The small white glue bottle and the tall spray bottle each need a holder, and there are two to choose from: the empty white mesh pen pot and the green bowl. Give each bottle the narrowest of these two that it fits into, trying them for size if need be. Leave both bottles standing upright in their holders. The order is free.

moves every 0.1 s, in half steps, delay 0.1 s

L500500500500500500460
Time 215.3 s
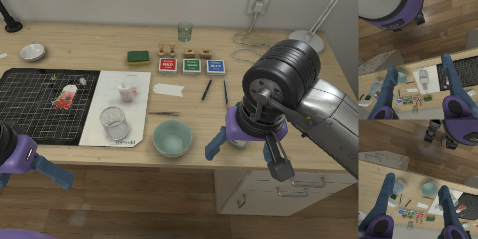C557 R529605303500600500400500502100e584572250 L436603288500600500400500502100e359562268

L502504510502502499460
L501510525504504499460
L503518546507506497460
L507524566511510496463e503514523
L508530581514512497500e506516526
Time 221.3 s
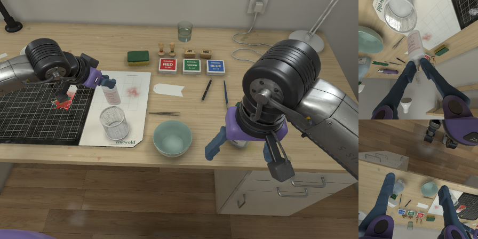C557 R529605303500600500400500502100e584572250 L447630371531582549416500554011e366589297

L496508467
L498506484
hold
hold
hold
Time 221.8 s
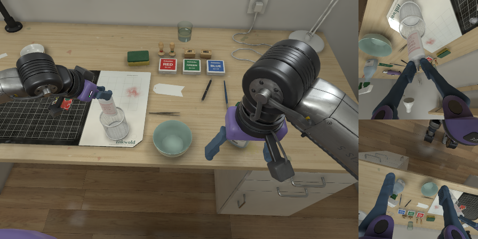C557 R529605303500600500400500502100e584572250 L446631362531582548416500554011e361586293

L501516502
L499532503
L498550501
L500562500
L500570500
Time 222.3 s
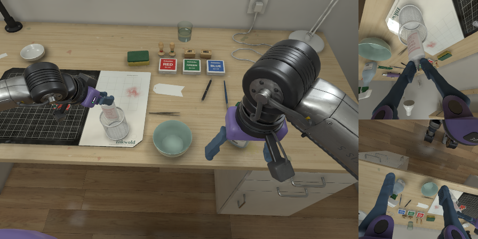C557 R529605303500600500400500502100e584572250 L446639363531582548416500554011e361589294

L500568500e500520511
L500558500e501514508
L499550498
L499538498
L500526500
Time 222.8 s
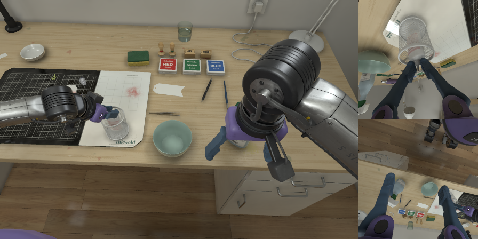C557 R529605303500600500400500502100e584572250 L446656363531582548416500554011e361594297

L500516500
L500508500
hold
hold
L500502500500500500513
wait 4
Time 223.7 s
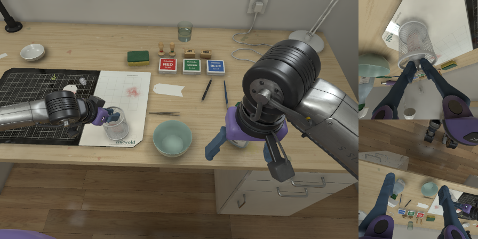C557 R529605303500600500400500502100e584572250 L446659363531582548416500554011e361596298

hold
hold
hold
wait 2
R504502509500512500460e502508510 L497488497
R510504520500524500500e505514517 L493472492
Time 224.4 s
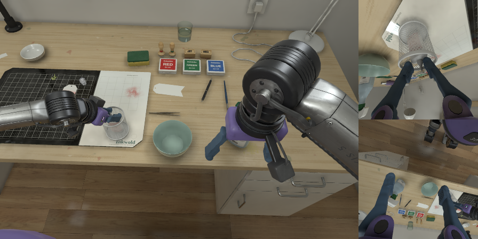C557 R529605303500600500400500502100e584572250 L446659363531582548416500554024e361596298

R516506530500536500500e500506515 L490452487
R519504538500548500500e493496509 L489442477500500500540
R519504544500558500500e488492509 L482442460500500500540
R524506549500562500500e487492511 L475450443500500500540
R524506551500564500500e490500519 L474458433500500500540
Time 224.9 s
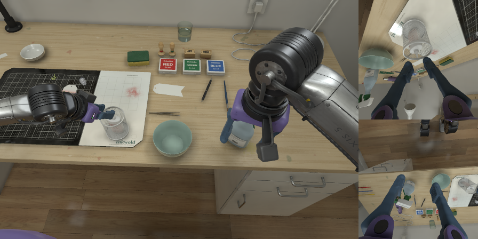C557 R533606311500600500408500540060e583573253 L443646357531582548416500554024e356591293

R524506551502564499500e493506526 L474464429498500501532
R524508551502564499500e490502523 L476472434
R526508550500564500500e484494519 L480480443
R524508551500564500500e479492519 L486486458
R524510551502564499500e478492521 L491490471500500500500
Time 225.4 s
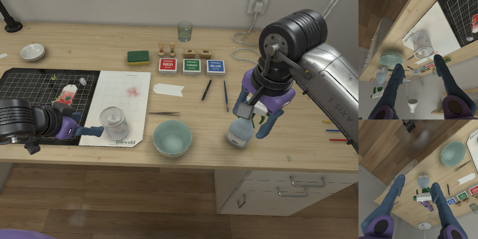C557 R540608326500600499449500586060e580572259 L437637339531582548416500554070e346586282

R526510550502564499500e485504527 L494496485
R526510550500564500500e489512532
R524512551500564500500
R524514551501564497500
R524516549502564499500
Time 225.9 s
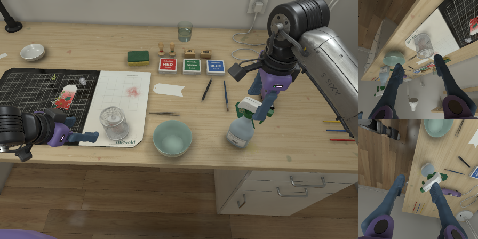C557 R546611340499600499509501600060e575573267 L435636335531582548416500554070e343586280

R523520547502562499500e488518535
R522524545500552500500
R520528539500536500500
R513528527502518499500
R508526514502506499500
